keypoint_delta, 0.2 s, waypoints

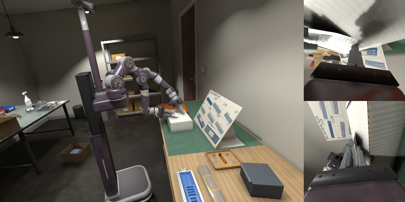R 115 511 1130, 96 26 6, -26 97 -1, 14. L 212 519 1143, 37 77 -52, 82 -1 57, 0. Base. Camera 618, -4 32 95, 99 11 0

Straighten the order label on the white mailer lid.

R501499499500502501500502501 L501504500502500502494500498 B500500501
